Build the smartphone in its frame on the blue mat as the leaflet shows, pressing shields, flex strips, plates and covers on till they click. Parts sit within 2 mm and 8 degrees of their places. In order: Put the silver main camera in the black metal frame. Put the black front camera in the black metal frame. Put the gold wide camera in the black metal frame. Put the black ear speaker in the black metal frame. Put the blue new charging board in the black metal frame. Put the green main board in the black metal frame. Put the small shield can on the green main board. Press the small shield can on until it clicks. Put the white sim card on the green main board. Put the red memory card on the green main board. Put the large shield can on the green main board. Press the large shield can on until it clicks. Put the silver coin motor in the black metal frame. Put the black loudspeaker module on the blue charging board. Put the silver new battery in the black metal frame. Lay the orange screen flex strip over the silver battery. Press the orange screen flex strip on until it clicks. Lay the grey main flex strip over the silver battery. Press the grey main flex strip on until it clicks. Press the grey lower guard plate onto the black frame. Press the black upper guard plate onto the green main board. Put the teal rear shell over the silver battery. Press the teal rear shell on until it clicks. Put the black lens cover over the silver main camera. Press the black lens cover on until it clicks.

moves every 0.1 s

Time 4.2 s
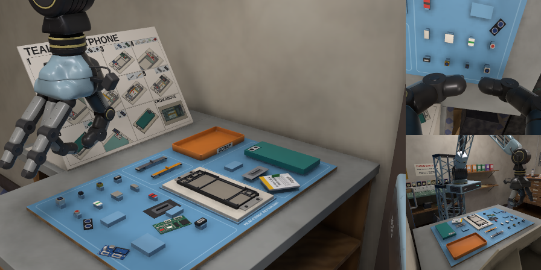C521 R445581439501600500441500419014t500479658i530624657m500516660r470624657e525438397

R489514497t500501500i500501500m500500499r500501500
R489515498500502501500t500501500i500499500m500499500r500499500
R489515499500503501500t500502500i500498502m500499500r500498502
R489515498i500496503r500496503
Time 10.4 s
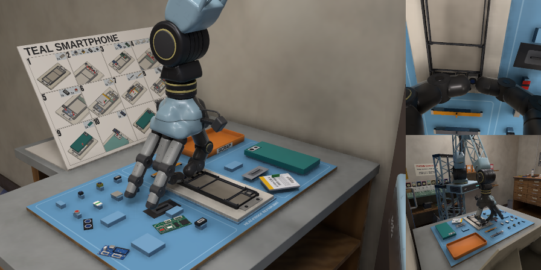C521 R492604456501600501433501426005t500484658i530614666m500513661r470614666e540440410

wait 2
Rm500497499
Rt500501500m500499500
R500499500t500499500m500501500
R500497500
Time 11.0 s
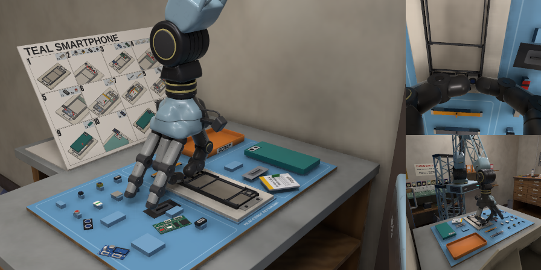C521 R492604456501600501433501426006t500484658i530614666m500513661r470614666e540440410

R499494500t500498500m500502500
R496490499t500499500i500505496r500505496
R491488498i500508494r500508494
R481489496i500508493r500508493
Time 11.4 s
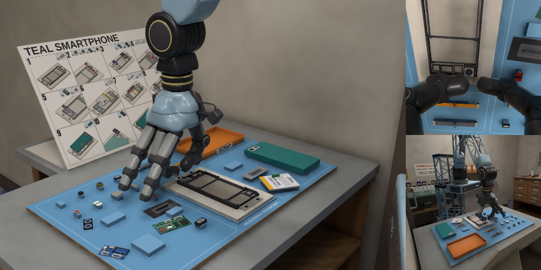C521 R490600456501600501433501426009t500483658i530619662m500515661r470619662e541439408

R471492494i500506495m500500499r500506495
R460496491
R452498489i500502498r500502498
R448500489499500501500
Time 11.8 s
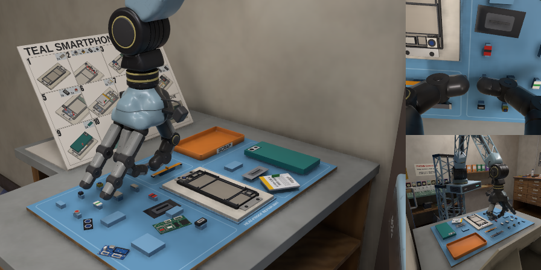C521 R472598452501600501433501426008t500483658i530623659m500514660r470623659e533440406

R447501489i500501499r500501499
R448503489i500504496r500504496
R449504489
R457506491
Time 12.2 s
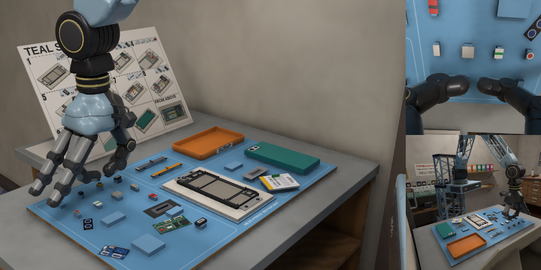C521 R450599448501600500433500426008t500483658i530622659m500514660r470622659e521447406

R467508493
R478511496
R486512497
R493508499
